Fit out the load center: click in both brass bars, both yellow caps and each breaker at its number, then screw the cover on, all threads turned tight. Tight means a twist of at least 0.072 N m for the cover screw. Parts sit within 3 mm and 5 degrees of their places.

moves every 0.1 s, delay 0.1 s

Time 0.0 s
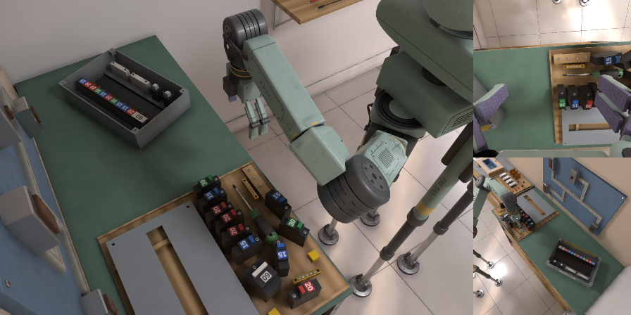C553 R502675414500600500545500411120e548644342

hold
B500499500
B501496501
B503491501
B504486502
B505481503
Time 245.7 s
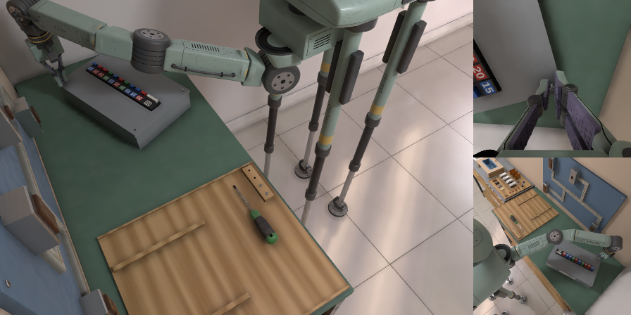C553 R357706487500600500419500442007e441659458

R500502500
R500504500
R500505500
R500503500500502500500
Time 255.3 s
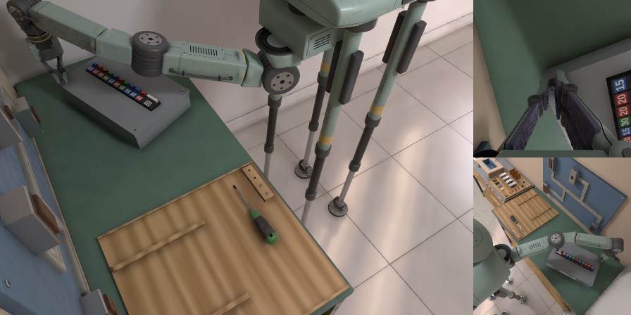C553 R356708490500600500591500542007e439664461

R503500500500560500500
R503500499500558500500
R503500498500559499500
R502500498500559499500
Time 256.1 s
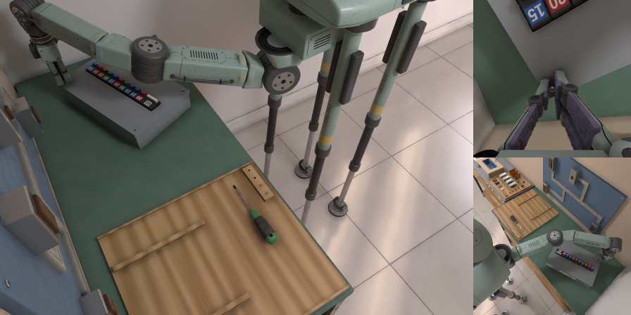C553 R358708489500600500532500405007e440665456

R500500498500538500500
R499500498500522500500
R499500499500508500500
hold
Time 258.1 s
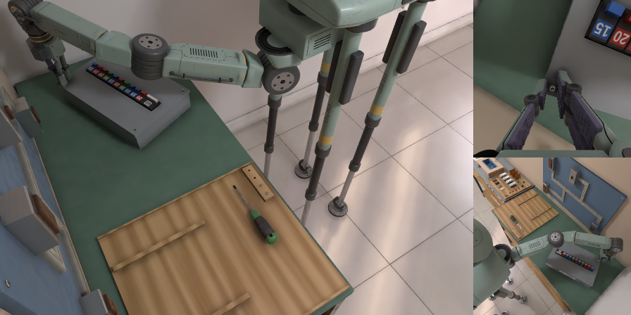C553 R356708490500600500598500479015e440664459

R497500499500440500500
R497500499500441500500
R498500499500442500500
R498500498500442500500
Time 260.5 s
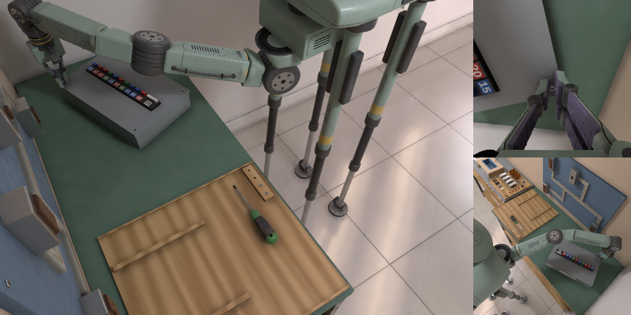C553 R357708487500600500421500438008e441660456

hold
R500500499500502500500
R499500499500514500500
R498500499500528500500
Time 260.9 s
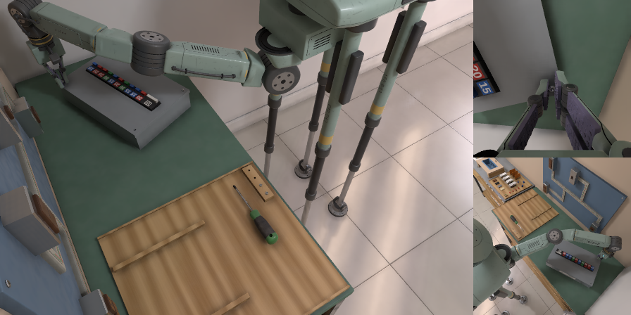C553 R357708487500600500420500440007e441660456

R498500499500543500500
R497500499500552500500
R497500500500557500500
R497500500500558500500
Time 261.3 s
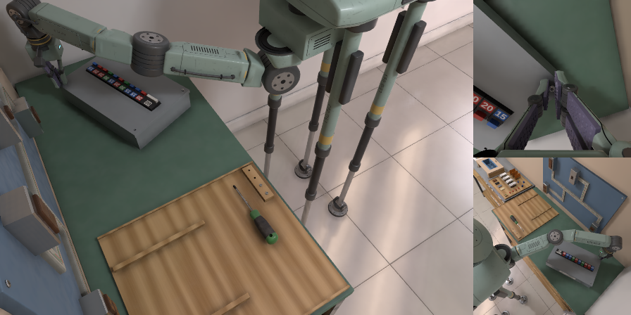C553 R356708487500600500400500500007e441661457

R497500501500559500500
R497500501500559500500
R497500502500560500500
R498500502500559500500
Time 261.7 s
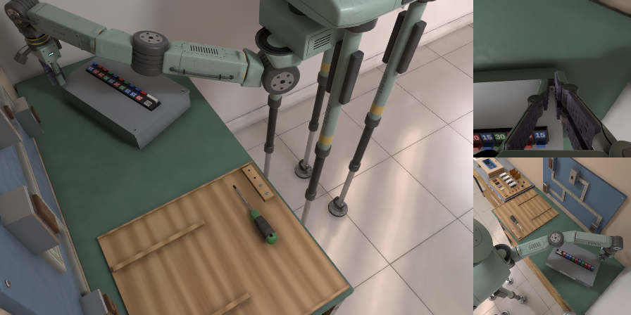C553 R355708487500600500432500573007e440663460

R498500503500559500500
R499500503500559500500
R500500503500560501500
R500500503500560500500
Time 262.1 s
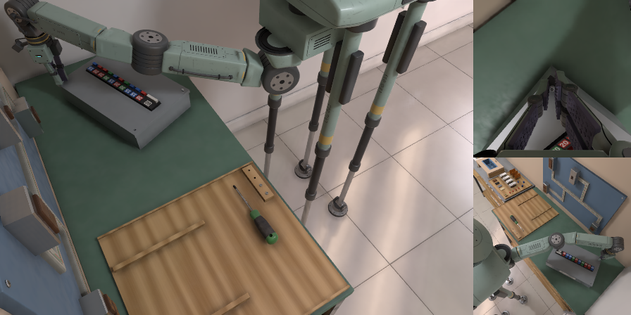C553 R355708488501600500509500600007e439664462

R501500503500560500500
R501500502500560500500
R502500502501559500500
R502500501501558500500
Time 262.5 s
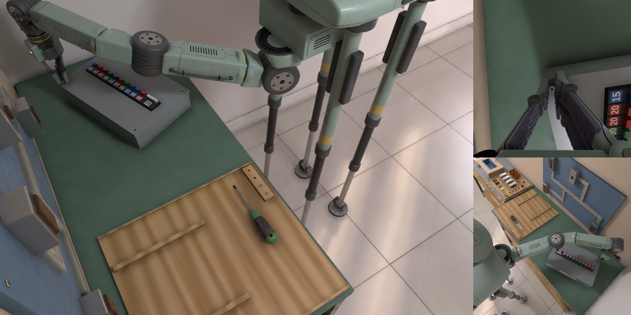C553 R356708490500600500586500552007e439664461

R503500501500560500500
R503500500500560500500
R503500499500559500500
R503500499500559500500
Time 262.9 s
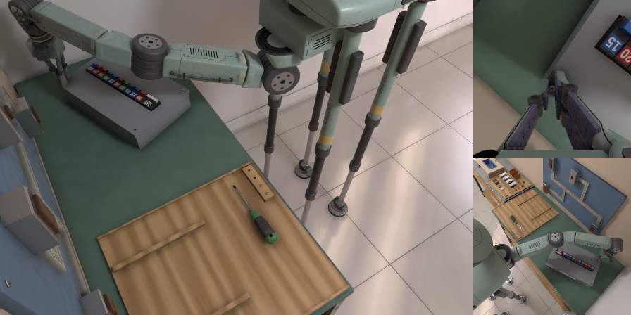C553 R357708490500600500598500481007e440664459

R502500498500560500500
R502500498500559499500
R501500497500559500500
R501500497500558500500
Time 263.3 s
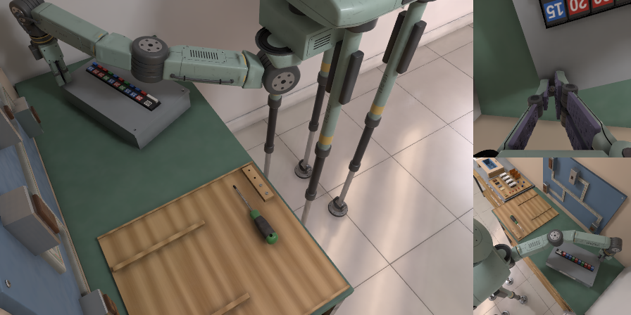C553 R358708489500600500552500415007e440665456

R500500497500550500500
R500500498499539500500
R500500499499522500500
hold
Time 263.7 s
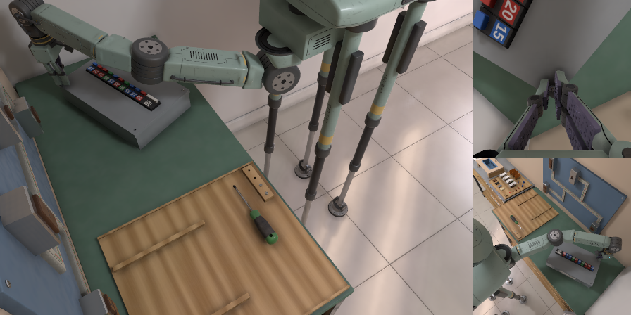C553 R358708488500600500490500400007e440665455

R500500500500502500500
hold
hold
R500500500500499500510
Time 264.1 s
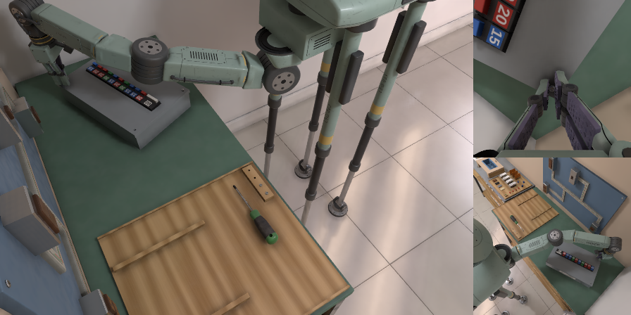C553 R358708488500600500487500401007e440665455

R500500500500499500507
hold
hold
R500500500500498500500
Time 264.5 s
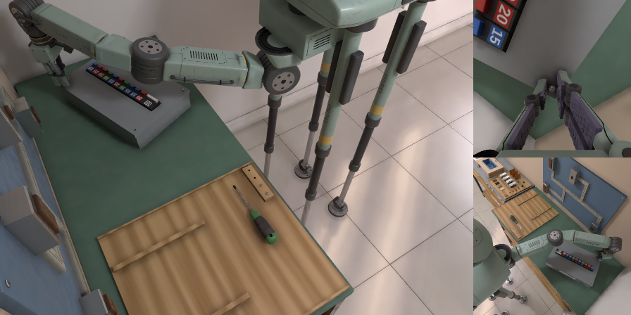C553 R358708488500600500487500401014e440665456

R500499500500487500500
R500499501500472500500
R499499502500457501500
R499500503500447501500
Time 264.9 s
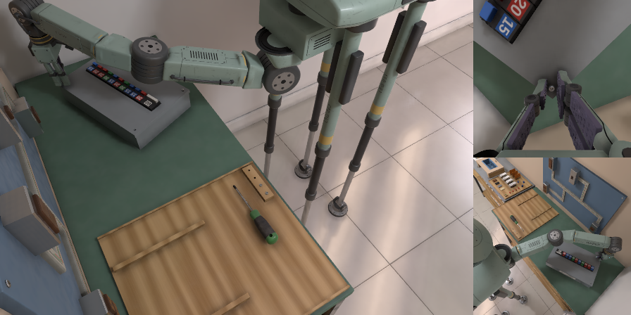C553 R358708488500600500523500403014e440665456

R499500503500442500500
R498500503500441500500
R498500502500440500500
R497500502500441500500
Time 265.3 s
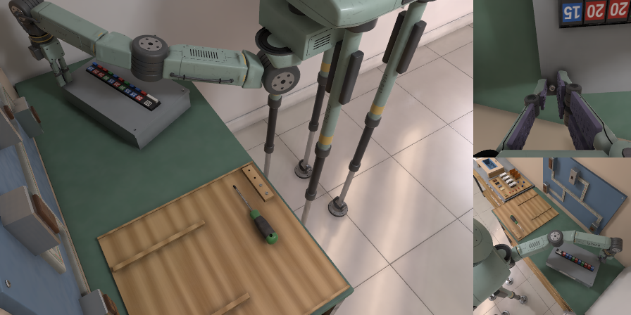C553 R357708489500600500581500441014e440665457

R497500501500440500500
R497500500500441500500
R497500499500442500500
R497500499500441501500
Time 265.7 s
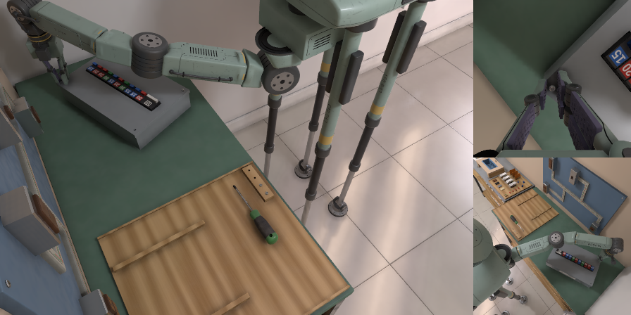C553 R356708490501600500595500531014e439664461

R497500499500441501500
R498500497500441500500
R499500497500442500500
R499500497500441500500
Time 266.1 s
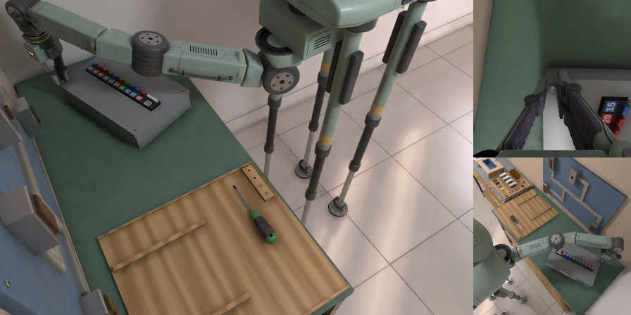C553 R355708489500600500551500586014e439664462

R499499497500440500500
R500500497500440500500
R501500497500442500500
R501500497500441500500
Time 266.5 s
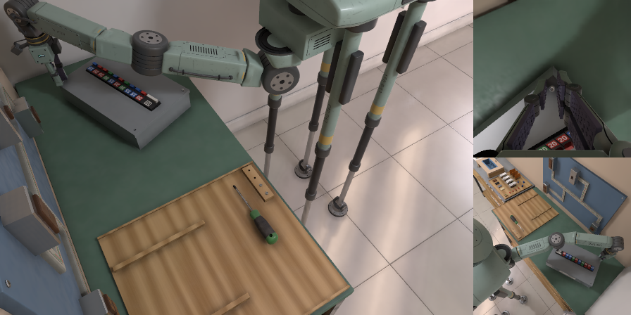C553 R355708488500600500470500595014e439664462

R502500497500440500500
R503500498500440500500
R503500499500441500500
R503500500500442500500e503493495
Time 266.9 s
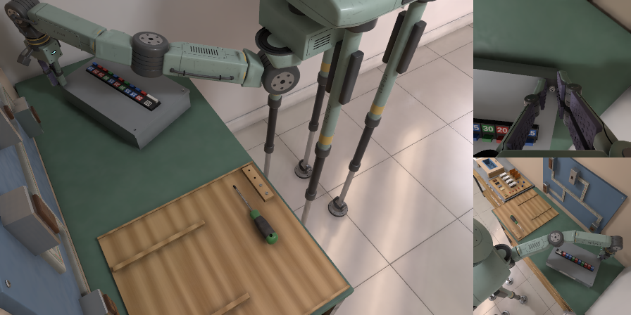C553 R356708487500600500409500541014e440663459

R503500500500441500500
R503500500500441500500
R503500501500450500500
R502500501500461500485
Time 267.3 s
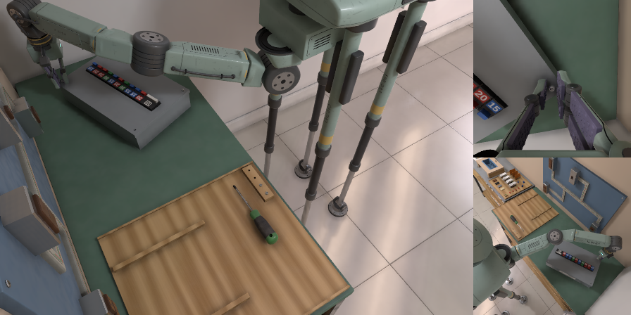C553 R357708487500600500408500461014e441660457

R501500500500478500500
hold
hold
hold
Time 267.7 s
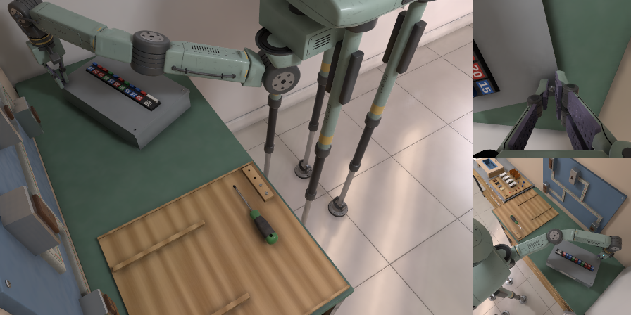C553 R357708487500600500421500438008e441660456

hold
hold
hold
R499500500500502500500
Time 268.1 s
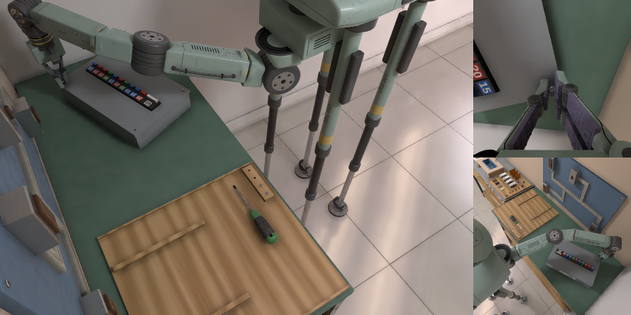C553 R357708487500600500421500438007e441660456

R499500500500514500500
R498500499500528500500
R497500499500543500500
R497500499500553500500
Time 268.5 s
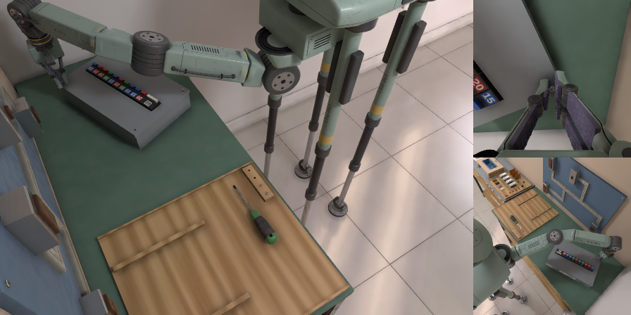C553 R357708487500600500408500461007e441660457

R497500500500558500500
R497500501500559500500
R497500501500560500500
R497500502500559500500
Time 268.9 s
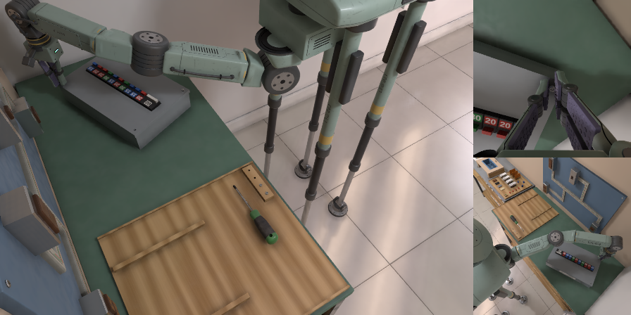C553 R356708487500600500408500540007e440662459

R498500502500558500500
R498500503500559500500
R499500503500559500500
R499500503500560500500
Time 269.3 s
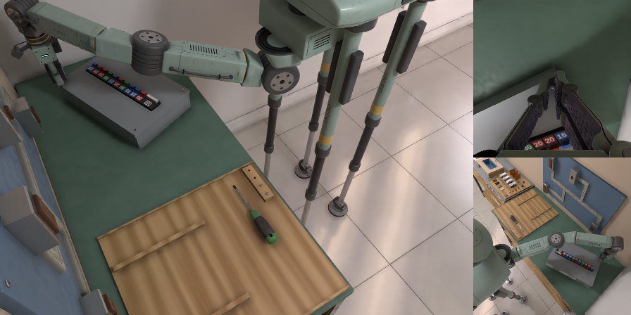C553 R355708488500600500468500595007e440663461

R500500503500559500500
R501500503500559500500
R501500502500559500500
R502500502500559500500
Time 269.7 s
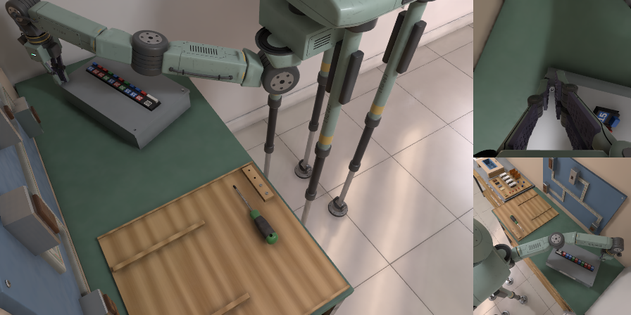C553 R355708489500600500549501587007e439664462

R502500502500559499500
R503500501500558499500
R503500500500560500500
R503500500500559500500
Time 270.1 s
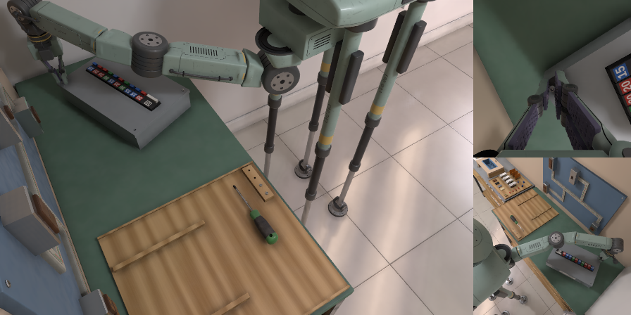C553 R356708490500600500598500522007e439664460

R503500499500559500500
R503500498500559499500
R502500498500559499500
R502500497500558500500
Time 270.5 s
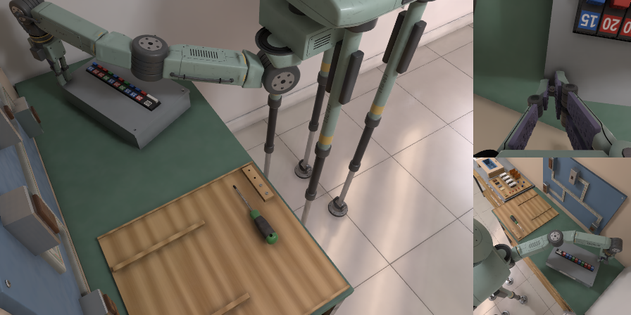C553 R357708489500600500575500434007e440665457

R501500497500558500500
R501500497500558500500
R500500497500549500500
R500500498500539500500
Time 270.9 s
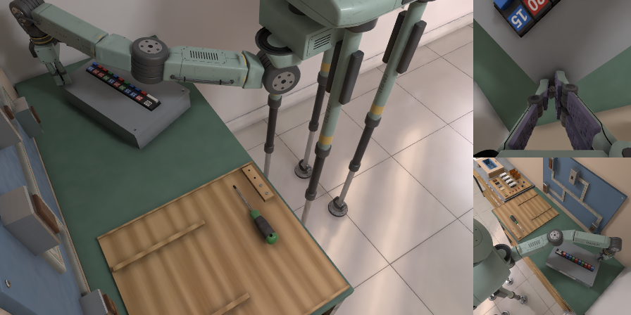C553 R358708488500600500514500401007e440665455

R499500499500522500500
hold
hold
hold
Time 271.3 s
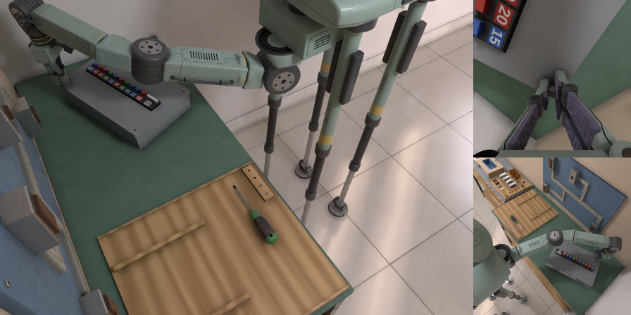C553 R358708488500600500487500401007e440665455

R500500500500500501510
R500500500500500501507
hold
hold
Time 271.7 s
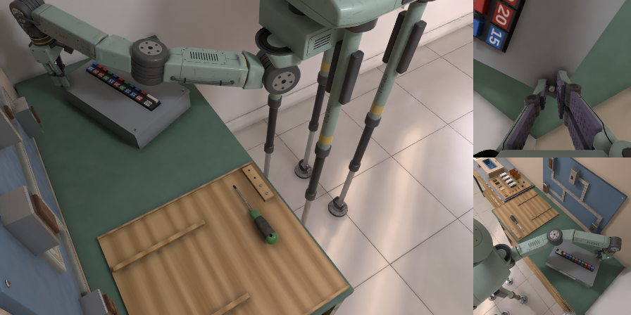C553 R358708488500600500487500401015e440665454

R500500500500492500500
R500500501500479500500
R499500502500464500500
R499500503500452500500
